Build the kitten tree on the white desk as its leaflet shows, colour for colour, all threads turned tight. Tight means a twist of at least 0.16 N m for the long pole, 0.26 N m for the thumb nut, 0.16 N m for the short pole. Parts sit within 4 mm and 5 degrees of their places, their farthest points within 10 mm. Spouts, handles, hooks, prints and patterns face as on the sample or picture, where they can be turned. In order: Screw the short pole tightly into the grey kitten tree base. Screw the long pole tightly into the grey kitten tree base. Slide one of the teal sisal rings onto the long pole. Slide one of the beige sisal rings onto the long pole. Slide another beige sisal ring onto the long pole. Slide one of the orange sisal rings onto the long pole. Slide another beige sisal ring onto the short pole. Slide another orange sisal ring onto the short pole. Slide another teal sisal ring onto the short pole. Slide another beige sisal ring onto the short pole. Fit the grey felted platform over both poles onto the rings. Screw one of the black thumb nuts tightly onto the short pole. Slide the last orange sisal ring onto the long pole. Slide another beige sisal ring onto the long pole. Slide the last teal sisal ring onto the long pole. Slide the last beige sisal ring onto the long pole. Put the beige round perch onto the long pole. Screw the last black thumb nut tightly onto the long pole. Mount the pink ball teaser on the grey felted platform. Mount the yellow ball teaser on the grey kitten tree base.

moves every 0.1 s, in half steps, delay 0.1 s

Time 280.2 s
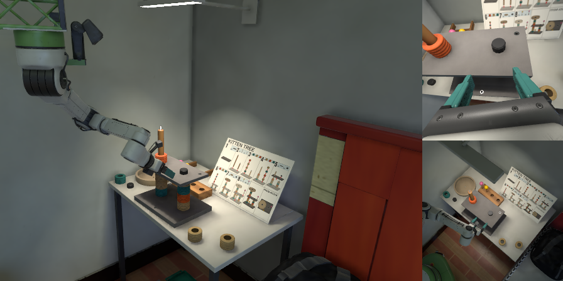C518 R457647566548564560578500437082e369591585

R556560414500530500500e556530471
R560568425500530500500e554526469
R562574432500532500500e552524469
R564580441498532500500
R565582449498530500500
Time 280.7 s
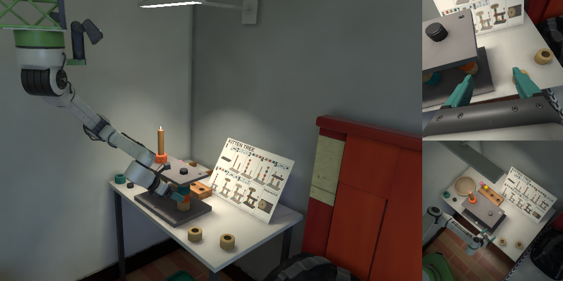C518 R471663547561564546560500420082e381597578

R565584457498528500500
R564582463500528500500
R551566472500522500500
R537544482498516500500
R518522492
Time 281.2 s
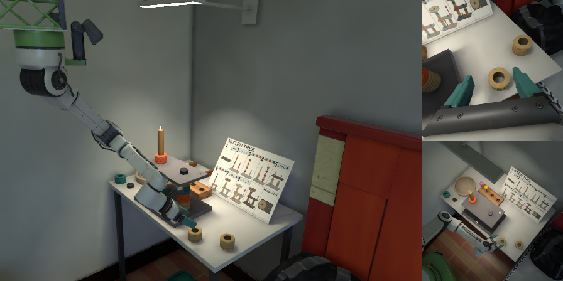C518 R488685535571564529538500407082e396602568

R506506499
hold
hold
hold
R507514504
R513528505
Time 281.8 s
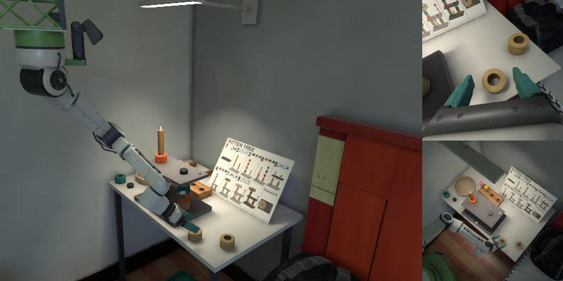C518 R489687534572564527536499407082e397602567

R515538505
R515538507500500500471
R513536507e508516475
R511528505e507514477
R506518501e505508487
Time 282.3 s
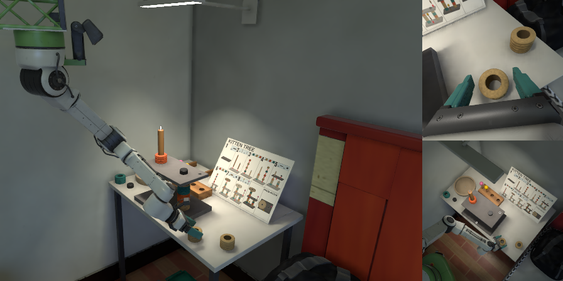C518 R493696536572564527536500407078e399605562

Re503502497
hold
hold
R500500500500500500491
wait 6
R500476500
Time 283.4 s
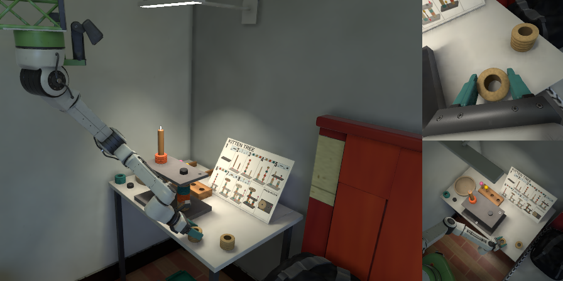C518 R494698536572564527536500407060e400606560

R500450500
R504422511500496502500
R506406520502494502500
R511396535500488500500
R512398548500484498500e492460543
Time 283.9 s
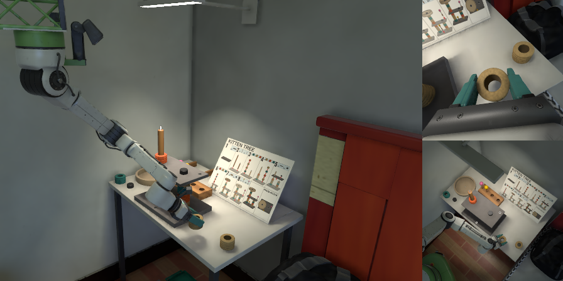C518 R495681539570565529538500408060e400599568

R508402555500484500500e489462541
R504402556500482500500
R498402557500482500500
R491404557500482500500
R485406560502482500500
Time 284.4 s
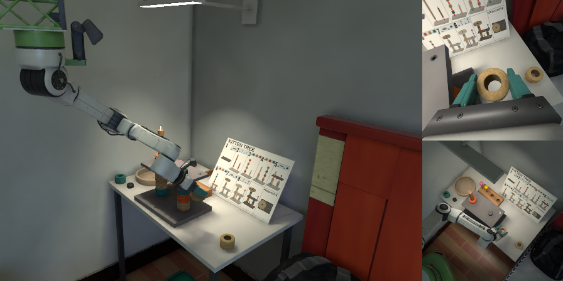C518 R496655553565565540552500415060e397588579

R478406561502482500500
R472408559500482500500
R468412562500482500500
R461416563500482500500
R455418564500482500500
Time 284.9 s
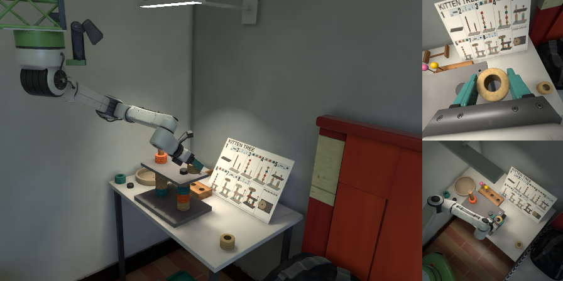C518 R489631569558565550565500424060e391576589

R451422565500482500500e451464528
R448426568500482500500
R445432572500482500500
R441438573502482500500
R438442576502482500500
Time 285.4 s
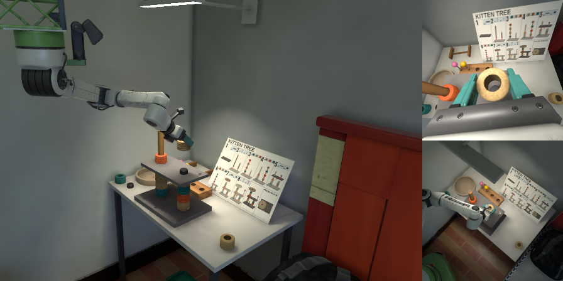C518 R475611587549565558577500436060e377566597

R436446578500482500500
R433452579500482500500
R431456579500482500500
R431458581500482500500
R431466579500482500500
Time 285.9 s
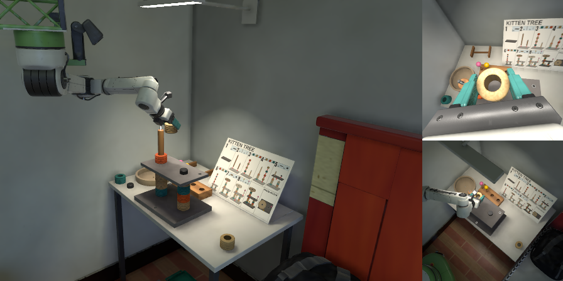C518 R457598608539565566586500449060e359556600

R437484572500484500500
R446504560500486500500
R467522536502492500500
R487532513
R498522502
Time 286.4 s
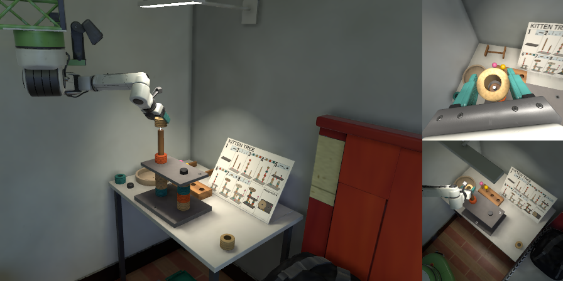C518 R444598622531564570591500459060e345553599

R498508500
hold
hold
hold
R500506500
R500516500e499518496
